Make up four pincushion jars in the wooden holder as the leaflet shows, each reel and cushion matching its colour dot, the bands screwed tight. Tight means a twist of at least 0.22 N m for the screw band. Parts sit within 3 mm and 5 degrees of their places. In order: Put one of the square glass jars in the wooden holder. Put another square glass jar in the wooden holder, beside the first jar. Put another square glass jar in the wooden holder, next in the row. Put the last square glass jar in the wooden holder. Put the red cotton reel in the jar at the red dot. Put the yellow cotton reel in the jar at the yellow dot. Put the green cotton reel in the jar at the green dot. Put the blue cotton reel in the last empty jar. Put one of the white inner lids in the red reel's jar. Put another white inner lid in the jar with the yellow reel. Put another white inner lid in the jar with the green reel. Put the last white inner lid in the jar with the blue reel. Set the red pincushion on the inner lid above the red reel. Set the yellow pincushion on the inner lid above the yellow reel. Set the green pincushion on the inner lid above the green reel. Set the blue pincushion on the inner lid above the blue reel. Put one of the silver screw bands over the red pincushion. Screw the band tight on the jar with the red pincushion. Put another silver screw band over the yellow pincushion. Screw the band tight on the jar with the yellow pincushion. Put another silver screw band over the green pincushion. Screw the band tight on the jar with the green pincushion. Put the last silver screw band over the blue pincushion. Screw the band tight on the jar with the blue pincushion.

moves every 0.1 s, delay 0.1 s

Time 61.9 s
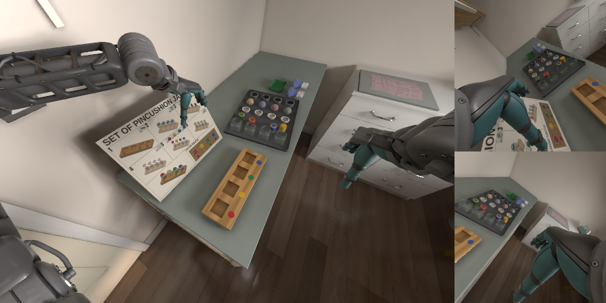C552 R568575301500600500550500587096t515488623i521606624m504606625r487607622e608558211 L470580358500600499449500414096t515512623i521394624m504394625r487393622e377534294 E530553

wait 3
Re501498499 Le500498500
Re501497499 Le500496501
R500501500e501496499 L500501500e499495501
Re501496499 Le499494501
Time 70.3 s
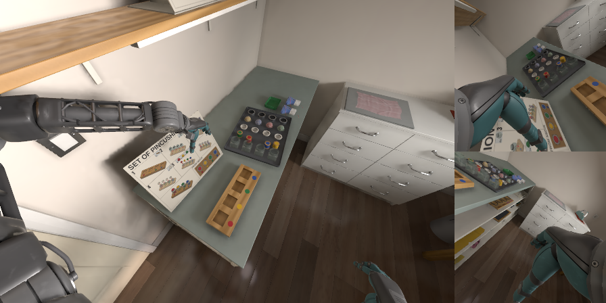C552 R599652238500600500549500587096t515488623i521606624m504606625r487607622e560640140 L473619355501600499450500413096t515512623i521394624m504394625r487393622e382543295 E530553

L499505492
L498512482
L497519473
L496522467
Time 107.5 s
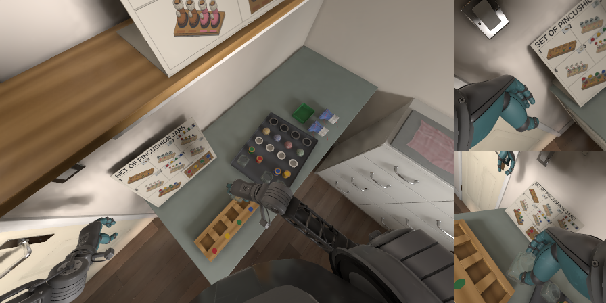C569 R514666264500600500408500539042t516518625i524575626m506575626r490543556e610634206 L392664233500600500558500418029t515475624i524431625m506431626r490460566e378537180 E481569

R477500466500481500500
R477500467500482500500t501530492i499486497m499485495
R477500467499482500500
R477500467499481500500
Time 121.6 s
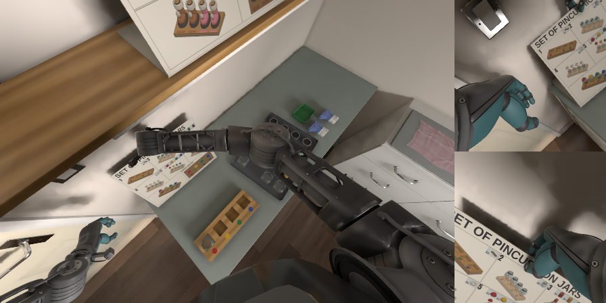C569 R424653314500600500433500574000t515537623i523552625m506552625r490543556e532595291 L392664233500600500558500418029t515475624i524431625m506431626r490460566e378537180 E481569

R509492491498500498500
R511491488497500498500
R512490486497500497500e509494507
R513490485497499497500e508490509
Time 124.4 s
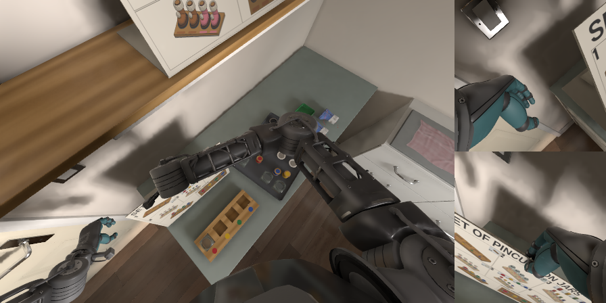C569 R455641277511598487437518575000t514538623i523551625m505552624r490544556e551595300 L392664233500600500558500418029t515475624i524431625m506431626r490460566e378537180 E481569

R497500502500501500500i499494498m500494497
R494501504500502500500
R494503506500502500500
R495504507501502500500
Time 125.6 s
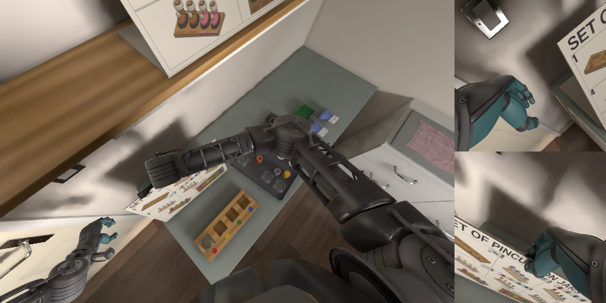C569 R450646284513598485440520578000t514538623i524551625m506552624r490544556e547596298 L392664233500600500558500418029t515475624i524431625m506431626r490460566e377537180 E481569

R488506515497500498500e490497498
R488507515497500498500e489497497
R488508514497500498500e489498496
R489508512
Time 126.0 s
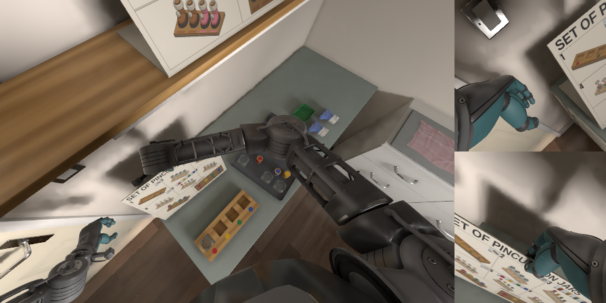C568 R445648290516597480441525577000t514538623i524551625m506552624r490544556e543595297 L392664233500600500558500418029t515475624i524431625m506431626r490460566e378537180 E481569

R491507510498500499500
R493507508498500499500
R495506506499500499500
R497504504
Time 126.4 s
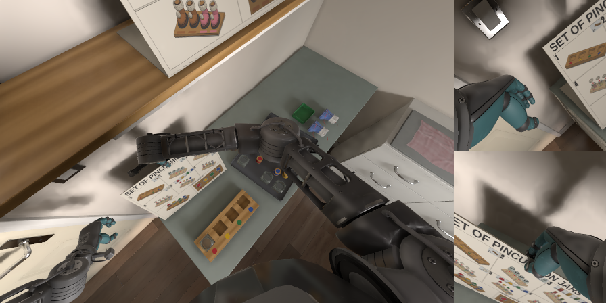C568 R440651295518596477442530576000t514538623i524551625m506552624r490544556e538595295 L392664233500600500558500418029t515475624i524431625m506431626r490460566e378537180 E481569

R498503502
R499503501499500500500
hold
hold
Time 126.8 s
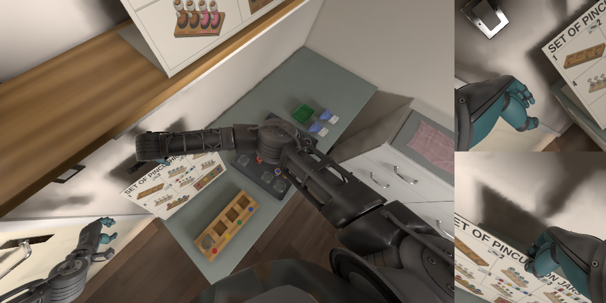C568 R439652296519595476442530575000t514538623i524551625m506552624r490544556e537595294 L392664233500600500558500418029t515475624i524431625m506431626r490460566e378537180 E481569

hold
R500499500
hold
R500500500
hold
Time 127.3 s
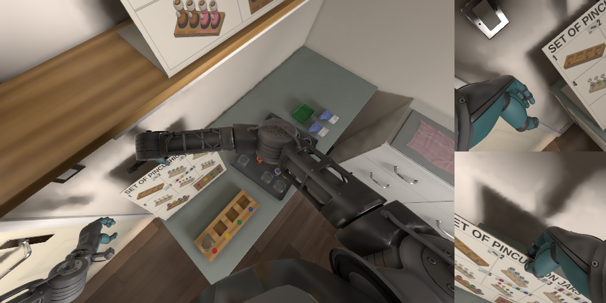C568 R439652296519595475442531575000t514538623i524551625m506552624r490544556e537595294 L392664233500600500558500418029t515475624i524431625m506431626r490460566e378537180 E481569

R500499500
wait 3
R500500500t500510497i499496499m500496498
R500501500t500503499i500499499m500499499
R501502500t500499500i500501500m500501500
Rt500496500i500504500m500503500
Rt500494500i500506500m500506500
Rt500481500i500522500m500521500r500498504
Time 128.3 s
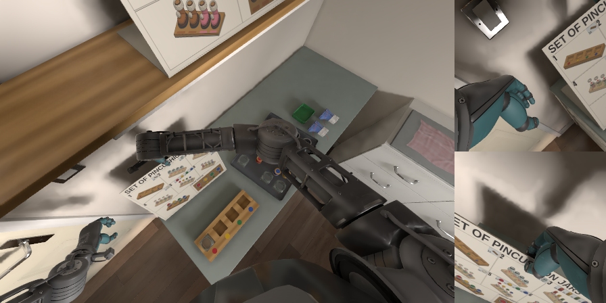C568 R439653296518595475442531575002t514537623i524554626m506555625r490544556e537595294 L392664233500600500558500418029t515475624i524431625m506431626r490460566e378537180 E481569

Rt501484501i499524499m500521500r500499505
Ri499519498m500518499r500499505
Ri500504499m500504500r500499505
Ri500497501m500498501r500499504
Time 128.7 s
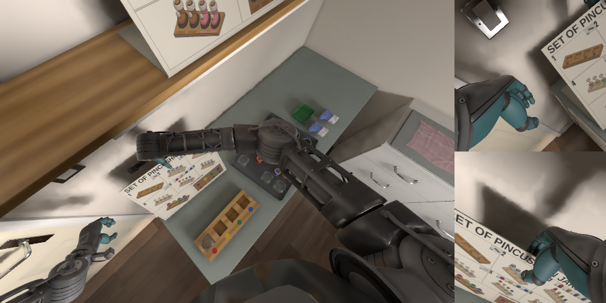C569 R439653296519595475442531575042t515520624i523578625m506577625r490542561e537595294 L392664233500600500558500418029t515475624i524431625m506431626r490460566e378537180 E481569

Rr500499504
hold
Re499494502
hold
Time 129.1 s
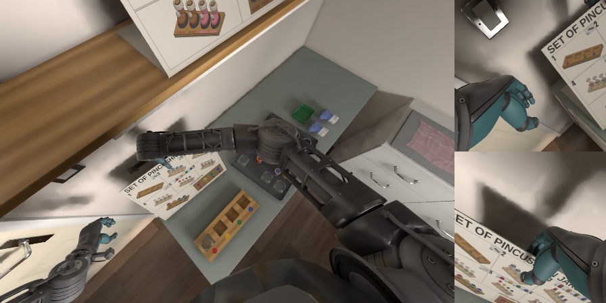C569 R439653296519595475442531575041t515519624i523575626m506575626r490541566e537595294 L392664233500600500558500418029t515475624i524431625m506431626r490460566e378537180 E481569

R499498501
R499497500501500500500
R498493501502500501500
R496487503505500504500
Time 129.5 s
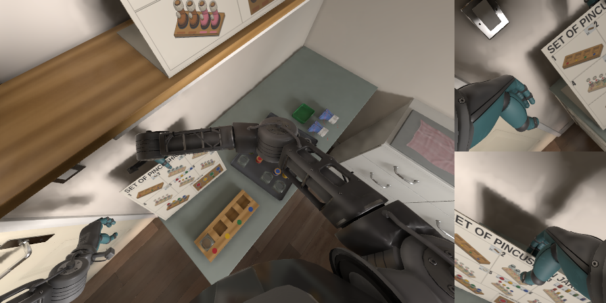C569 R439652296519595476442530575041t515519624i523575626m506575626r490541566e537594295 L392664233500600500558500418029t515475624i524431625m506431626r490460566e377537180 E481569

R496482505507500505500
R500480503509500507500
R507480499510500508500
R518486494510500508500
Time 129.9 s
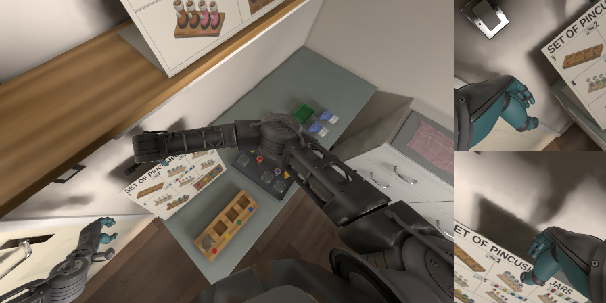C568 R438645298511598486440518578041t515519624i523575626m506575626r490541566e539591297 L392664233500600500558500418029t515475624i524431625m506431626r490460566e377537180 E481569

R527492490509500507500e530499512
R536498487506500504500e535501511
R543503487504500502500e539503509
R549508486e543505507
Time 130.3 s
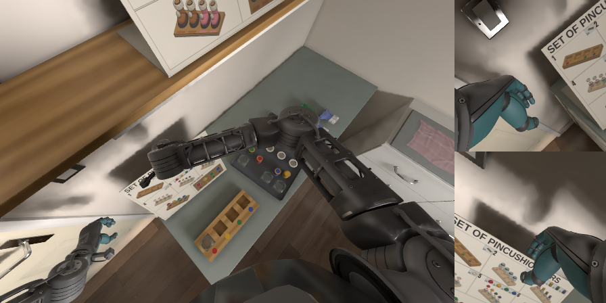C569 R448641295501600499439501579041t515519624i523575626m506575626r490541566e552591302 L392664233500600500558500418029t515475624i524431625m506431626r490460566e378537180 E481569

R551512487500500500500e546506504
R551515490e547506501
R551517493e548504498
R549518494e547504495
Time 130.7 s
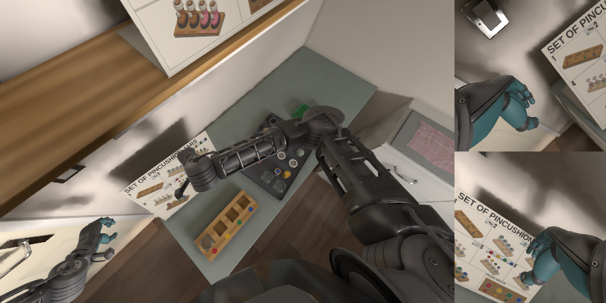C569 R470645289499600501439499579041t515519624i523575626m506575626r490541566e572593303 L392664233500600500558500418029t515475624i524431625m506431626r490460566e378537180 E481569

R544519496t500493500i500507500m500507500e544503493
R533517503499499500500t500491500i500509500m500509500e536499493
R525516512499497500500t500492500
R526519520500496499500
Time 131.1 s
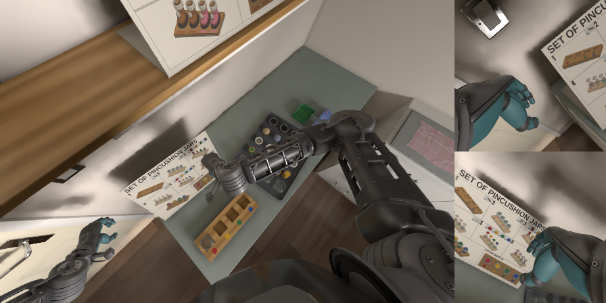C569 R489653288499600500439499579052t515513624i523581626m506581626r490541566e590594300 L392664233500600500558500418029t515475624i524431625m506431626r490460566e378537180 E481569

R532523524500495499500
R535526525500494500500
R534527525500494500500e536491486
R533528525500494500500e529491487
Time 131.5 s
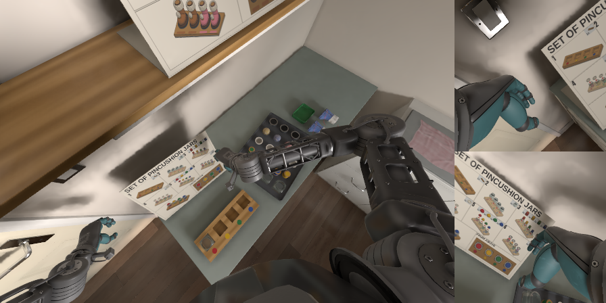C569 R502663298500600500433500574059t515510624i523584626m506584626r490541566e607592295 L392664233500600500558500418029t515475624i524431625m506431626r490460566e378537180 E481569

R533528525500495500500e525493487
R533531523500495500500e521495488
R531532522500494500500e515497490
R526531520500495500500e509500493
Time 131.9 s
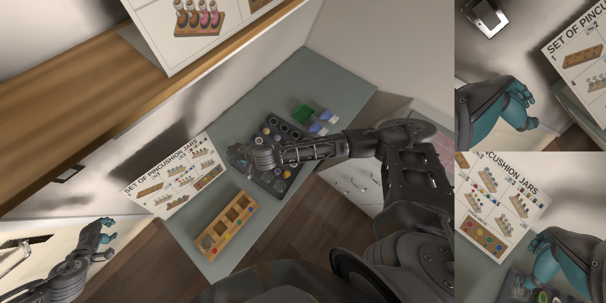C568 R516675308500600500427500568059t515510624i523584626m506584626r490541566e618589290 L392664233500600500558500418029t515475624i524431625m506431626r490460566e378537180 E481569

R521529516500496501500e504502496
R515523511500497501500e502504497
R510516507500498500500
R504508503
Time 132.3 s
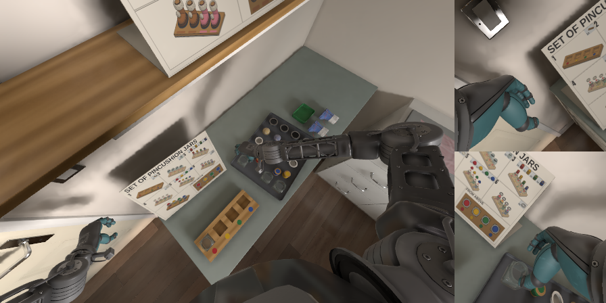C568 R526688315500600500422500563059t515510624i523584626m506584626r490541566e620589287 L392664233500600500558500418029t515475624i524431625m506431626r490460566e378537180 E481569

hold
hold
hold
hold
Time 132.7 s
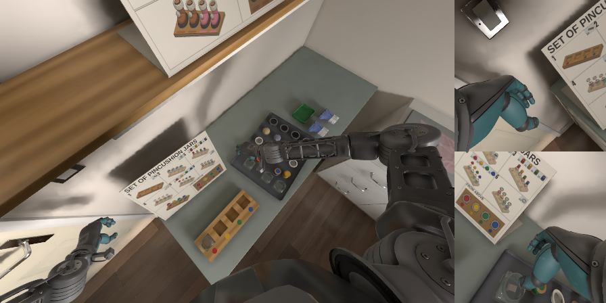C569 R527690316500600500422500562059t515510624i523584626m506584626r490541566e620590287 L392664233500600500558500418029t515475624i524431625m506431626r490460566e378537180 E481569

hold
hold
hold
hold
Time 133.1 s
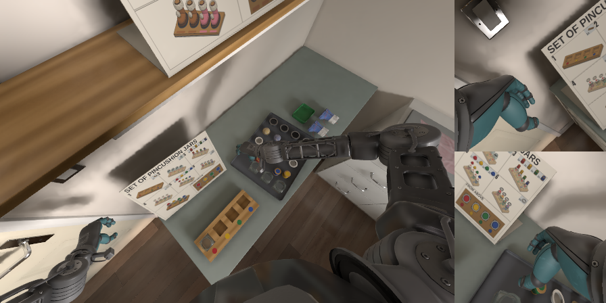C569 R527690316500600500422500562059t515510624i523584626m506584626r490541566e620590287 L392664233500600500558500418029t515475624i524431625m506431626r490460566e378537180 E481569

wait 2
R509495495500499500500
R519491488500498500500
R530494482500495500500
R533500479500492500500
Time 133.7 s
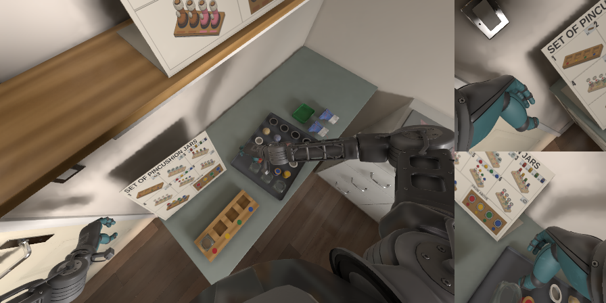C568 R532687312500600500420500560059t515510624i523584626m506584626r490541566e624588285 L392664233500600500558500418029t515475624i524431625m506431626r490460566e378537180 E481569

R528506483500493500500
R517508489500495500500
R508506495
hold
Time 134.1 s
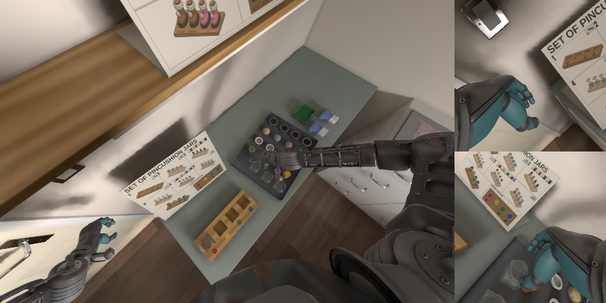C569 R542689306500600501415500553059t515510624i523584626m506584626r490541566e632584278 L392664233500600500558500418029t515475624i524431625m506431626r490460566e378537180 E481569

hold
hold
hold
R500508500
R500516500
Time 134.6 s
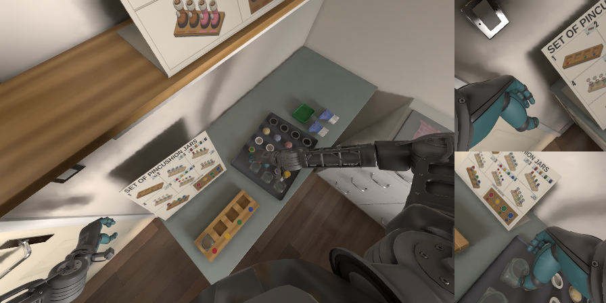C569 R543690306500600500415500553059t515510624i523584626m506584626r490541566e632584277 L392664233500600500558500418029t515475624i524431625m506431626r490460566e378537180 E481569

R499520500500501500500
R500520501
R500516500
R500510500
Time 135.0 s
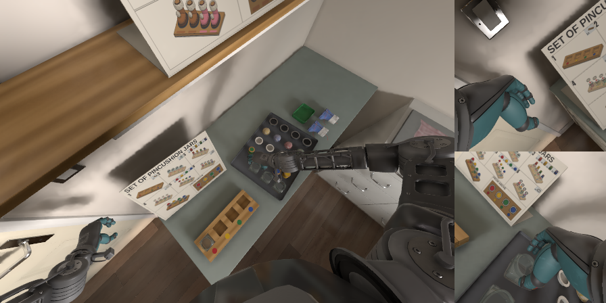C568 R542699306500600500415500553059t515510624i523584626m506584626r490541566e630589278 L392664233500600500558500418029t515475624i524431625m506431626r490460566e378537180 E481569

R500505500
hold
hold
Rt500506500i500496500m500495500
hold
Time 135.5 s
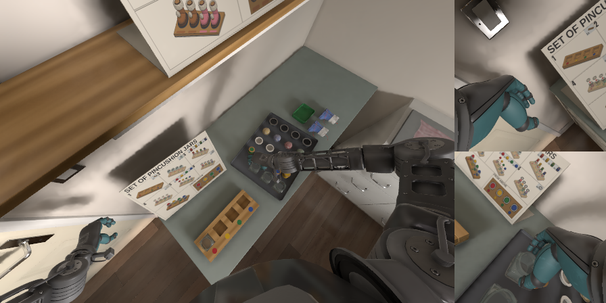C569 R542700306500600500415500553059t515510624i523584626m506584626r490541566e629591278 L392664233500600500558500418029t515475624i524431625m506431626r490460566e378537180 E481569

Ri500495500m500495500
Rt500504500i500495500m500495500
Rt500504500i500495500m500495500
Rt500499500i500495500m500494500
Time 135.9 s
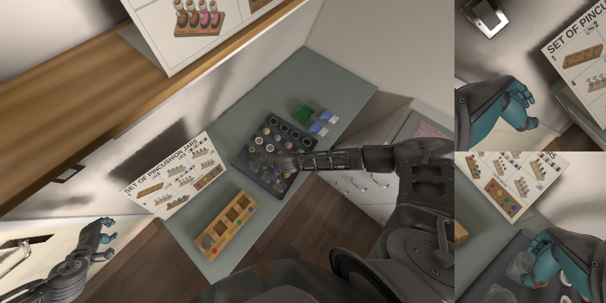C569 R542700306500600500415500553047t515515625i523577626m506577626r490541566e629591278 L392664233500600500558500418029t515475624i524431625m506431626r490460566e378537180 E481569

Rt500505499i500497499m500497499
Rt501518497i500493499m500494498r500500498
Rt502529493i499490497m500490496r500500497
Rt502530493i499487498m500487496r500500497
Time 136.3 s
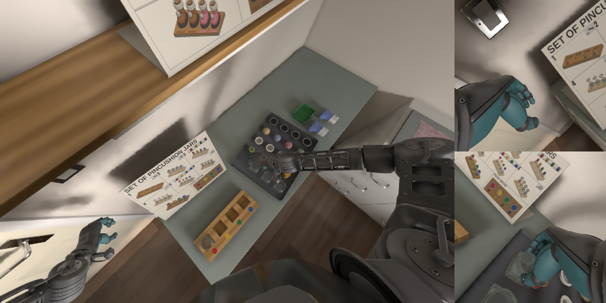C569 R542700306500600500415500553044t515516624i524576625m506575625r490541565e629591278 L392664233500600500558500418029t515475624i524431625m506431626r490460566e378537180 E481569

Rt502530493i498485497m500485496r500500497
Rt502529493i498484497r500500497
hold
Rm500485495r500501497
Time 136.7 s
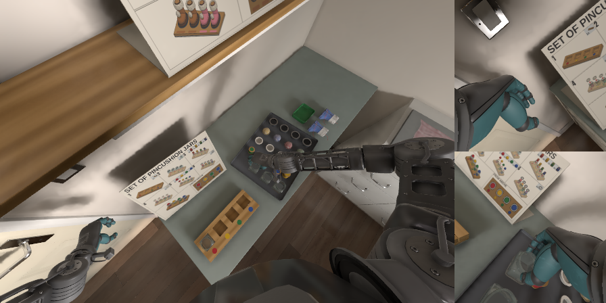C569 R542700306500600500415500553043t515518624i524576625m506575625r490541561e629591278 L392664233500600500558500418029t515475624i524431625m506431626r490460566e378537180 E481569

hold
hold
Rt503529492r500501497
hold
hold
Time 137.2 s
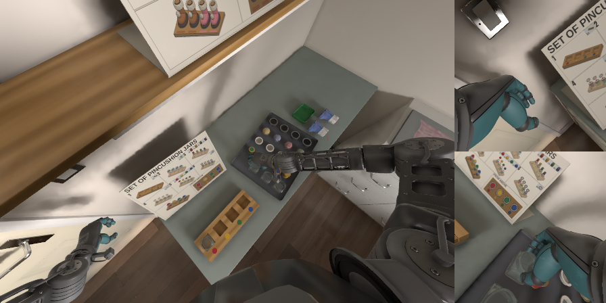C569 R542700306500600500415500553043t515517624i524575625m506575625r490542558e629591278 L392664233500600500558500418029t515475624i524431625m506431626r490460566e378537180 E481569

R498490497
R495480492500501500500e504488501
R488475480500502500500e504491499
R480476468500503500500
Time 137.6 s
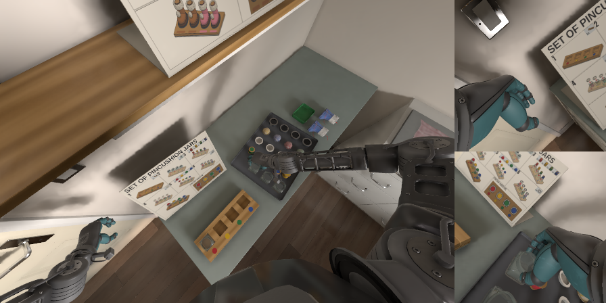C569 R542696304500600500416500554043t516518624i524575625m506575625r490543556e630589278 L392664233500600500558500418029t515475624i524431625m506431626r490460566e378537180 E481569

R475483459499503500500
R473489458500503500500
R473493457500503500500
R472496456500503500500
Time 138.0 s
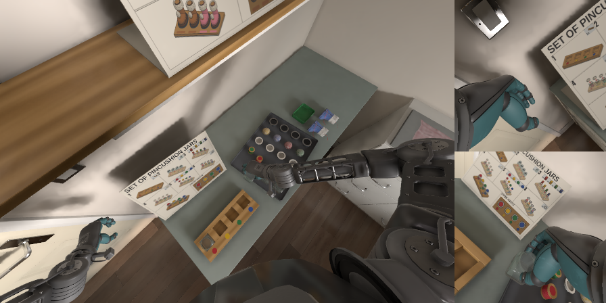C569 R532688289500600500418500558043t516518624i524575625m506575625r490543556e629592277 L392664233500600500558500418029t515475624i524431625m506431626r490460566e378537180 E481569

R472498456500504500500e478528505
R472499456500504500500e474531504
R473500456500503500500e472533501
R473501455500503500500
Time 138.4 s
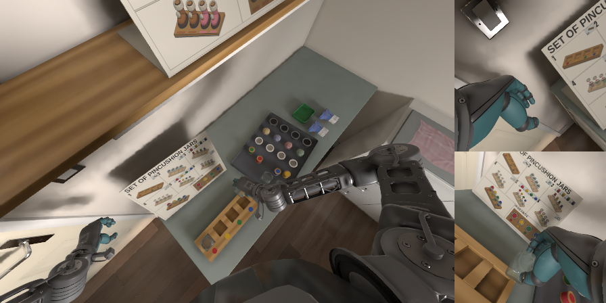C568 R519687270500600500422500562043t516518624i524575625m506575625r490543556e621604279 L392664233500600500558500418029t515475624i524431625m506431626r490460566e378537180 E481569

R473501456500503500500
R473501456500503500500
R473501456500503499500e461536487
R473502456500503500500e459533484
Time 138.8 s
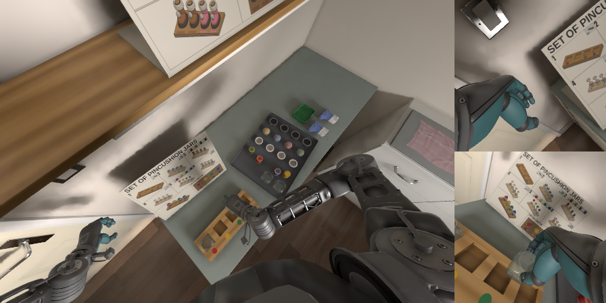C569 R508687251500600500425499566043t516518624i524575625m506575625r490543556e607620275 L392664233500600500558500418029t515475624i524431625m506431626r490460566e378537180 E481569

R474503460500503500500e463529480
R478504465500503500500e469525479
R484505474e477517483
R490506483500501500500e486510489
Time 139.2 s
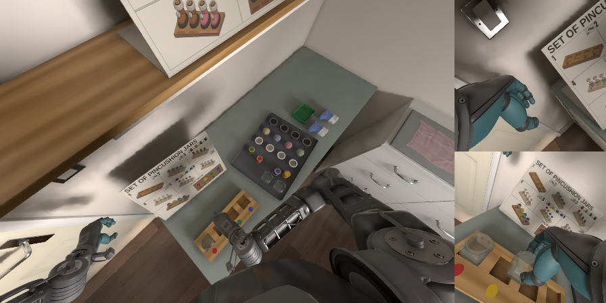C569 R496689233500600500429500570043t516518624i524575625m506575625r490543556e591633267 L392664233500600500558500418029t515475624i524431625m506431626r490460566e378537180 E481569

R496504492
hold
hold
R500500501
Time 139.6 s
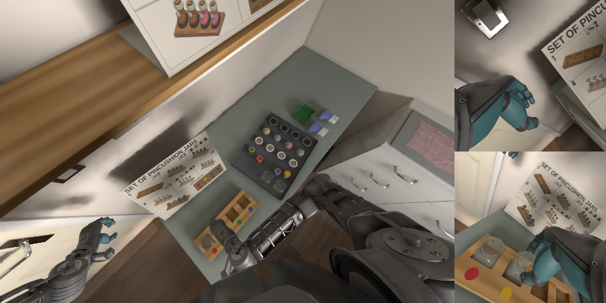C569 R494690228500600500429500571043t516518624i524575625m506575625r490543556e587636264 L392664233500600500558500418029t515475624i524431625m506431626r490460566e378537180 E481569

hold
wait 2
R500501500
R500503500500498500500
R499504500500497500500
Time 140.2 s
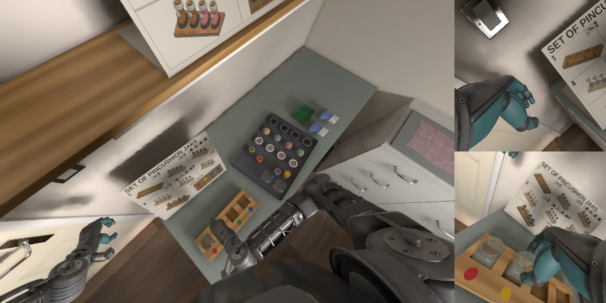C569 R494691229500600500429500570043t516518624i524575625m506575625r490543556e587636264 L392664233500600500558500418029t515475624i524431625m506431626r490460566e378537180 E481569

R499504500t501529493r500501500
R500504499
R500505499
R500505500
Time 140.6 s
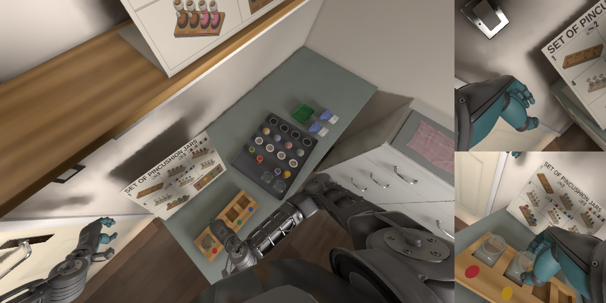C569 R494693228500600500427500569043t515517624i524575625m506575625r490543556e587635265 L392664233500600500558500418029t515475624i524431625m506431626r490460566e378537180 E481569

R500505501
R500505500
R500505500
R500505500
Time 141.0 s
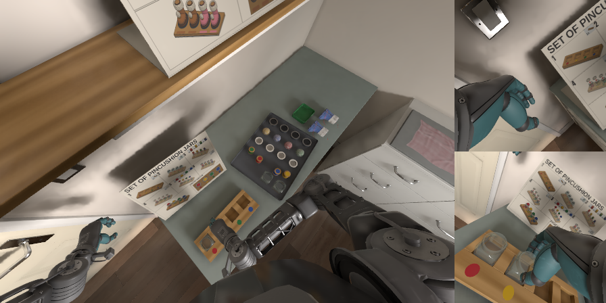C569 R493695229500600500427500569043t515517624i524575625m506575625r490543556e587636264 L392664233500600500558500418029t515475624i524431625m506431626r490460566e378537180 E481569

R500505501
R500505501
R500505500
R500500500
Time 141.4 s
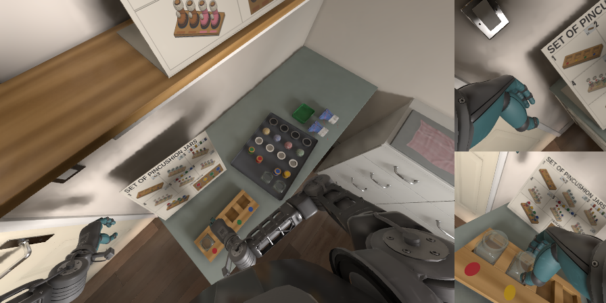C569 R493697229500600500427500569043t515517624i524575625m506575625r490543556e587636264 L392664233500600500558500418029t515475624i524431625m506431626r490460566e378537180 E481569

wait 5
Ri499486497m499487496
Rt501514498i499493499m500494499
Rt500499500i499500500m501500500
Rt500498500i500502500m501502500
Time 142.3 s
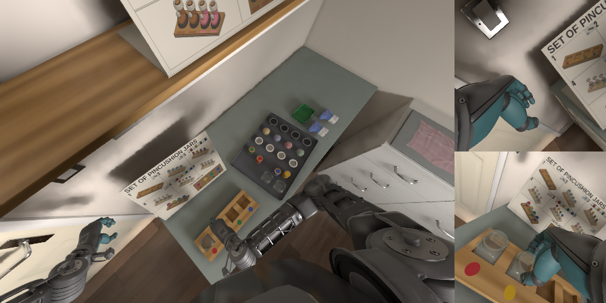C569 R494697229500600500427500569044t515516625i524575625m506575625r490543556e587636263 L392664233500600500558500418029t515475624i524431625m506431626r490460566e378537180 E481569

R500500500499500500500t500496500i500504500m500504500
Rt500492500i500509500m500509500r500499503
R500498500t500497500i500505500m500504500r500498505
R501489500t500497500i500504500m500504500r500497506
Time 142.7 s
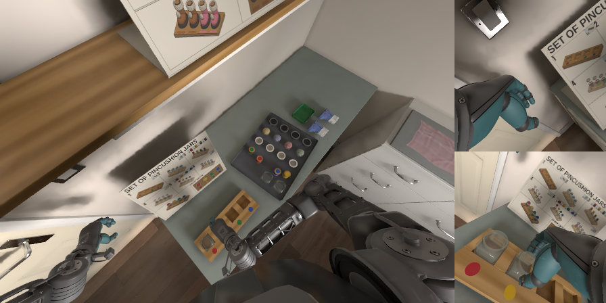C568 R494697229500600499427500569057t515510625i524582625m507582625r490543558e587636264 L392664233500600500558500418029t515475624i524431625m506431626r490460566e378537180 E481569

R503479503r500498506
R514477515500499500500
R526481526500498500500r500500503e530478521
R534489533t500501500e538471522
